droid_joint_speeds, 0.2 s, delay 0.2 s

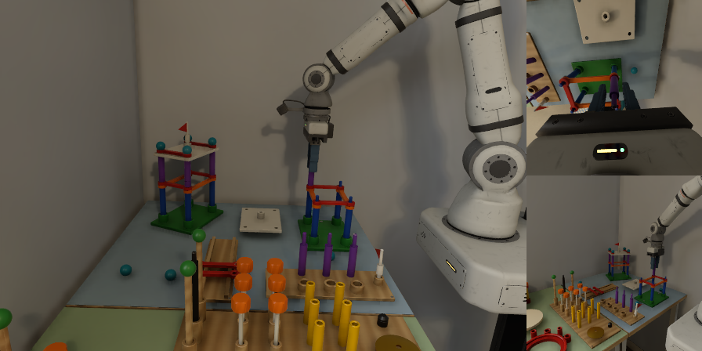R joints 17 11 121 0 48 -19, 457 -125 167, 0 0 -100, 2 -100 0, 30. Torso joints 404. Camera 585 856 433, 0 -96 -29, -100 -1 4

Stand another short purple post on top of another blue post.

[-0.16, -0.21, -0.20, 0.00, 0.41, 0.16, 0.73, -0.001]
